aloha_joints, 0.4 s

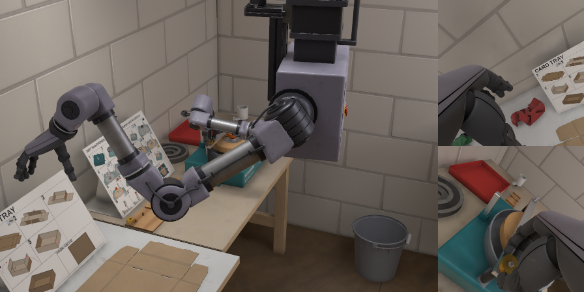R joints 15 26 81 -12 -96 88, 453 -563 184, 0 0 -100, -11 -99 0, 27, tips 15 25 124, 22 68 125, 5 67 125, -11 40 66, -27 38 59. L joints 54 27 96 28 -112 3, 593 425 527, 0 0 -100, -100 0 0, 96, tips 15 12 123, 26 -105 124, 5 -106 125, -16 -106 122, -40 -102 103. Torso joints 663. Base. Camera -112 1562 1202, 22 -88 -43, -97 -23 -1
[0.936, 0.472, 1.684, 0.490, -1.960, 0.055, 1.00, 0.015, 0.012, 0.123, 0.026, -0.105, 0.124, 0.005, -0.106, 0.125, -0.016, -0.106, 0.122, -0.040, -0.102, 0.103, 0.258, 0.453, 1.409, -0.207, -1.682, 1.536, 0.28, 0.015, 0.025, 0.124, 0.022, 0.068, 0.125, 0.005, 0.067, 0.125, -0.011, 0.040, 0.066, -0.027, 0.038, 0.059, 0.663, 0.000, 0.000, 0.000]

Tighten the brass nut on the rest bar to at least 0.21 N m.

[0.937, 0.471, 1.682, 0.490, -1.960, 0.054, 1.00, 0.015, 0.012, 0.123, 0.026, -0.105, 0.124, 0.005, -0.106, 0.125, -0.016, -0.106, 0.122, -0.040, -0.102, 0.103, 0.289, 0.442, 1.371, -0.223, -1.716, 1.590, 0.26, 0.015, 0.024, 0.124, 0.022, 0.061, 0.125, 0.005, 0.066, 0.125, -0.011, 0.040, 0.066, -0.027, 0.038, 0.059, 0.663, 0.000, 0.000, 0.000]
